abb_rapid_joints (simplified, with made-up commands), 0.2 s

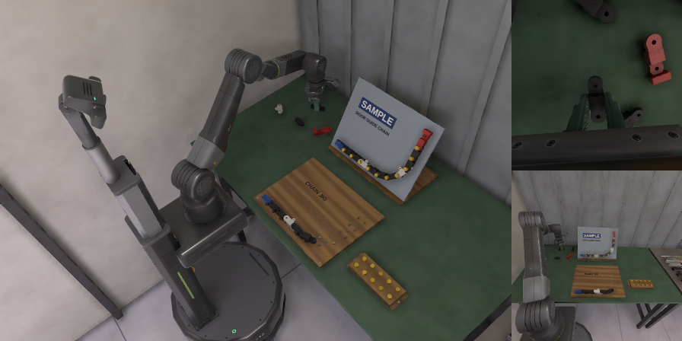R joints -13 59 52 0 68 68, 720 90 61, 0 0 -100, -82 -58 0, 21. Torso joints 481. Base. Camera -204 -1047 1393, 29 59 -76, 80 -59 -15
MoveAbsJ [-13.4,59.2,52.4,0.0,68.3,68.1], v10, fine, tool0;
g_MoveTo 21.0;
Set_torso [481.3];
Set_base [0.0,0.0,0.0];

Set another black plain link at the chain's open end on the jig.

MoveAbsJ [-12.0,54.1,60.6,0.0,65.5,66.3], v300, fine, tool0;
g_MoveTo 11.9;
